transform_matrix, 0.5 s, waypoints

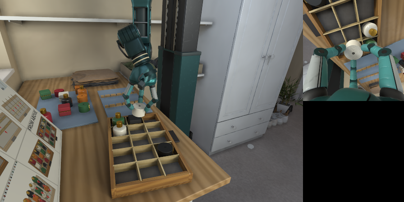R 172 220 890, 8 -10 -99, 56 -82 13, 46, tips 0 -31 152, 27 16 152, -27 16 153. Base. Camera 382 768 1179, -39 -82 -42, -91 42 3
matrix: 0.824 0.561 0.078 0.172 0.567 -0.818 -0.101 0.220 0.007 0.128 -0.992 0.890; gripper: 0.046; thumb: 0.000 -0.031 0.152; index: 0.027 0.016 0.152; middle: -0.027 0.016 0.153
base: 0.000 0.000 0.000

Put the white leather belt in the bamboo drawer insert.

matrix: 0.767 0.642 0.002 0.118 0.641 -0.767 0.005 0.245 0.005 -0.003 -1.000 0.851; gripper: 0.031; thumb: 0.000 -0.021 0.149; index: 0.015 0.009 0.147; middle: -0.015 0.005 0.148
